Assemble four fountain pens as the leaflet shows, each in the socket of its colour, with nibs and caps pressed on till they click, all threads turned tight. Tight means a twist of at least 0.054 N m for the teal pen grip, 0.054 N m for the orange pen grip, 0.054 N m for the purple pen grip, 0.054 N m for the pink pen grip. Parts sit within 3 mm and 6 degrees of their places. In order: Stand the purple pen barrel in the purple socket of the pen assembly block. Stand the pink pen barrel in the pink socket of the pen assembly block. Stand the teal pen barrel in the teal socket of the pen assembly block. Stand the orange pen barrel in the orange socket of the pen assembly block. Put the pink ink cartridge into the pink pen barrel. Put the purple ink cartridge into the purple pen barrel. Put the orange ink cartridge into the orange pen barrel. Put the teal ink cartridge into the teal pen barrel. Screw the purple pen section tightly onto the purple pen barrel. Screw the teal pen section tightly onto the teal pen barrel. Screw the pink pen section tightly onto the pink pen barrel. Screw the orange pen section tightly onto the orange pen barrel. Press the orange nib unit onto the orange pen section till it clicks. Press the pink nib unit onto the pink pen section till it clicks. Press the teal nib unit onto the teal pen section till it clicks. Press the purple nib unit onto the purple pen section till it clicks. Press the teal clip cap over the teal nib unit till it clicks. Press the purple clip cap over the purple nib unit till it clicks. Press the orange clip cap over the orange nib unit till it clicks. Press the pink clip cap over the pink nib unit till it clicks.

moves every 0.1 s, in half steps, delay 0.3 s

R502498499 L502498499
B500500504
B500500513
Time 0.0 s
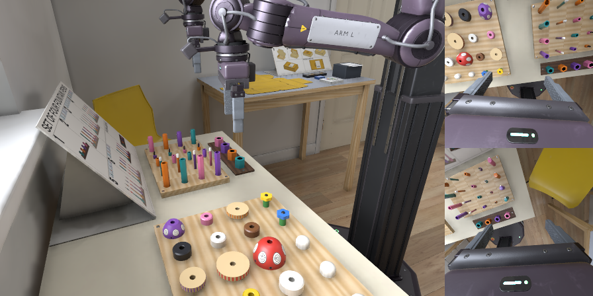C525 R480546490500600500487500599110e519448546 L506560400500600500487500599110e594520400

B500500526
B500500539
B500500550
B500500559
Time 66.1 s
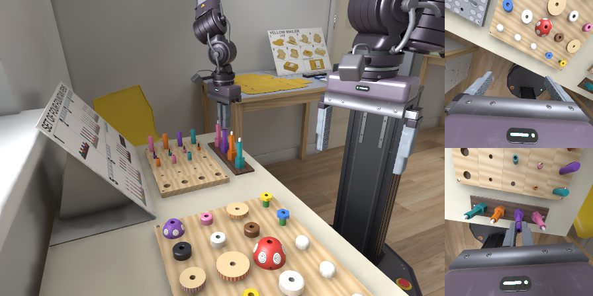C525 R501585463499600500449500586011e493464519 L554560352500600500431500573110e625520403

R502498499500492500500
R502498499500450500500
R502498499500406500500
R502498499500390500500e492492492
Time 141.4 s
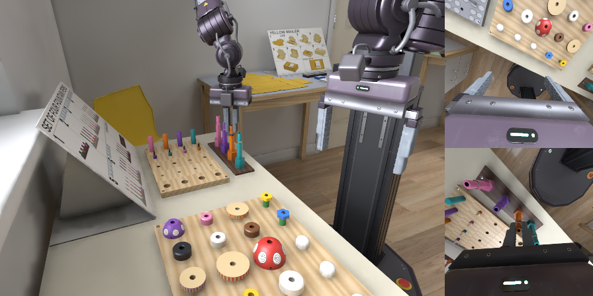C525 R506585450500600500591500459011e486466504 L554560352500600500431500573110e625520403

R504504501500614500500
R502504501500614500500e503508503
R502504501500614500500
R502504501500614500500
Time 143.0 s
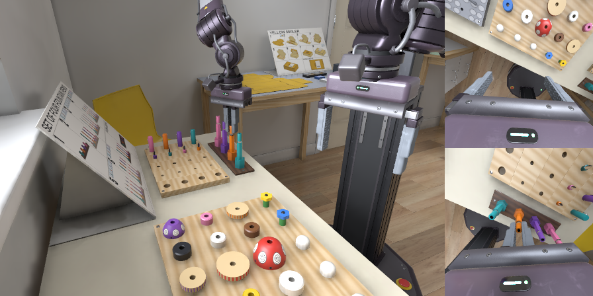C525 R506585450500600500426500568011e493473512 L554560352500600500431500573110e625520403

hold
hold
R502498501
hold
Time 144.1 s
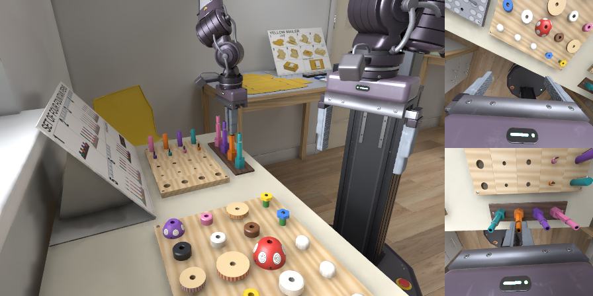C525 R506585450500600500458500591011e493474513 L554560352500600500431500573110e625520403

R502500499499460502500
R502502501499414502500
R502500501500392500500
R502498499500386500500
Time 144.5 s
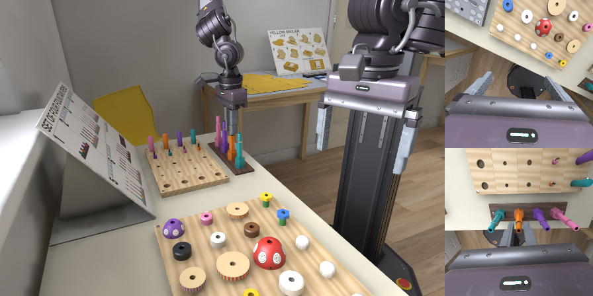C525 R506585450500600500453500588019e493474512 L554560352500600500431500573110e625520403

R504498499500384500500e491492489
R502498499500384500500
R502500501499386502500
R504500501499386502500
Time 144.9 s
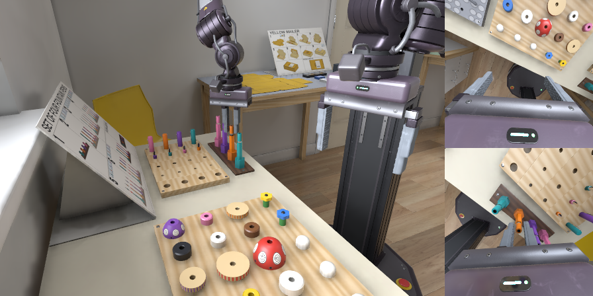C525 R506585450500600500403500526019e492473512 L554560352500600500431500573110e625520403

R502498501500384500500e491490489
R502498499500384500500
R502498501500386500500
R502498501500386500500
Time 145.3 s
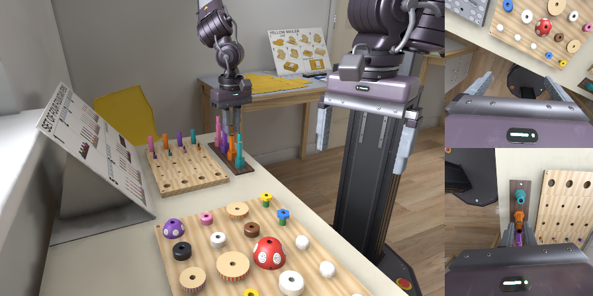C525 R506585450500600500419500442019e491472510 L554560352500600500431500573110e625520403

R502498501500386500500e491492487
R504498501499386502500
R502498499499386502500
R502498501500384500500
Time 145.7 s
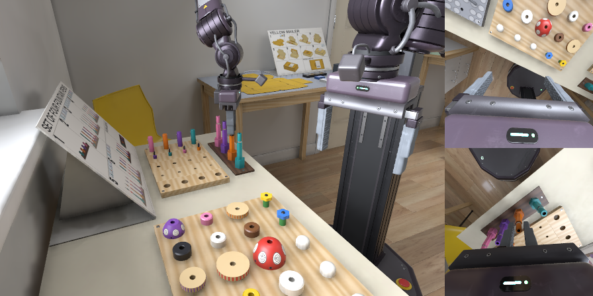C525 R506585450501600500494500400019e489470508 L554560352500600500431500573110e625520403

R502498501500384500500e490488485
R502500501500386500500
R502498499500386500500
R504498501500386500500
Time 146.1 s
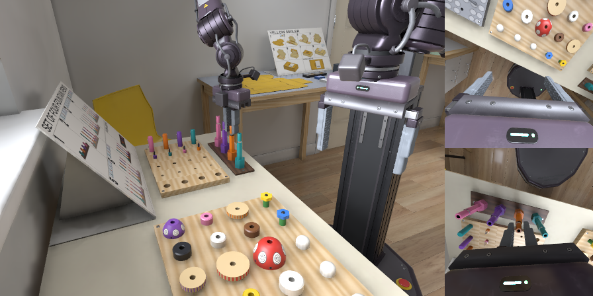C525 R506585450500600500574500432019e487468506 L554560352500600500431500573110e625520403

R504498501500386500500
R502498501500388500481e491488481
R502498499500424500500
R502498499500472500500
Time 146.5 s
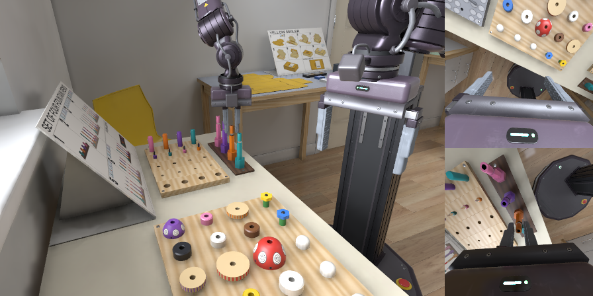C525 R506585450500600500599500513019e486466503 L554560352500600500431500573110e625520403

hold
R502500501500500500500
hold
hold
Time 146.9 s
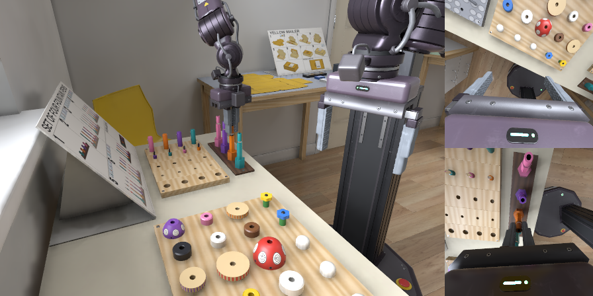C525 R506585450500600500583500555012e484464501 L554560352500600500431500573110e625520403

hold
R502500501500550500500
R502500501500598500500
R504500501500614500500
R504500501500616500500
R504500501500614500500e504508507
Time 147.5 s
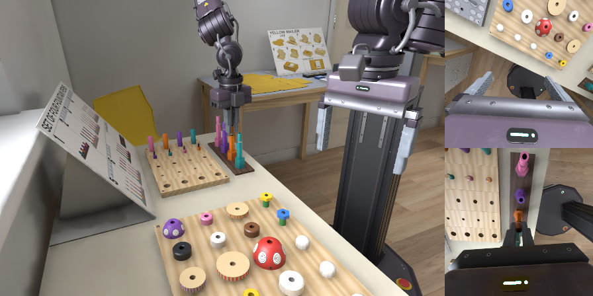C525 R506585450500600500591500542011e485464501 L554560352500600500431500573110e625520403

R504500501500614500500
R504500501500616500500
R504500501500616500500
R504500501500614500500
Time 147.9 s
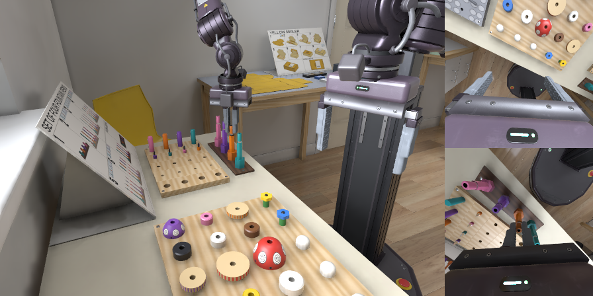C525 R506585450500600500590500457011e486467504 L554560352500600500431500573110e625520403

R504500501500614500500
R504500501501614498500e504506501
R504500499501614498500
R504500499500616500500
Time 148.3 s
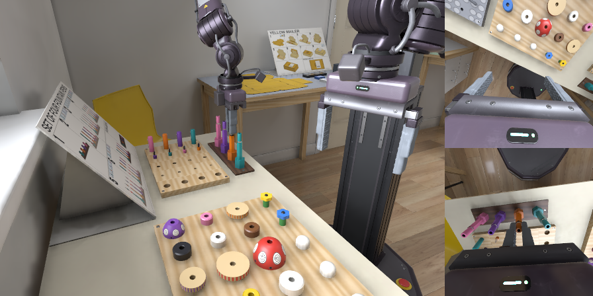C525 R506585450500600500523500403011e488469507 L554560352500600500431500573110e625520403

R504500499500616500500
R504500499500614500500
R502500499500614500500
R502500499498616499500e503504503
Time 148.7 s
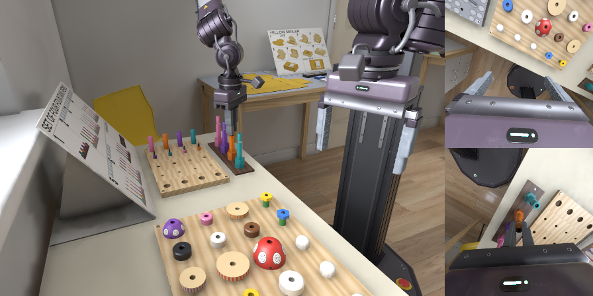C525 R506585450500600500439500420011e490470509 L554560352500600500431500573110e625520403

R502500501498616499500
R502500499500614500500
R502500499500614500500
R502500499498616499500
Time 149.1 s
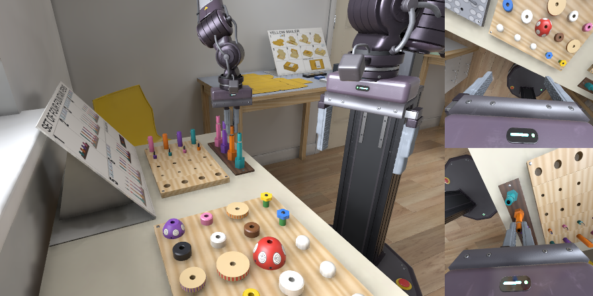C525 R506585450500600500400500497011e491472511 L554560352500600500431500573110e625520403

R502500501498608499510
R502500501500566500508
R502500501500522500500
hold
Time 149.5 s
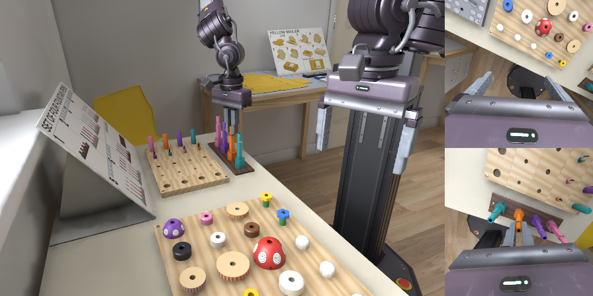C525 R506585450500600500434500575011e493474512 L554560352500600500431500573110e625520403

hold
R502498499
R502498499500490500500
R502498499500450500500e492494492
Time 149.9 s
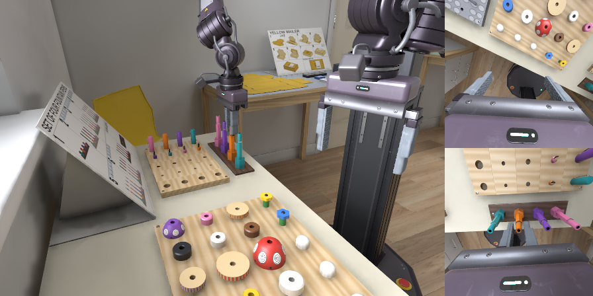C525 R506586450500600500459500591021e494475513 L554560352500600500431500573110e625520403

R502498501500408500500
R500498500500388500500
R502498501500386500500
R502498499499386502500
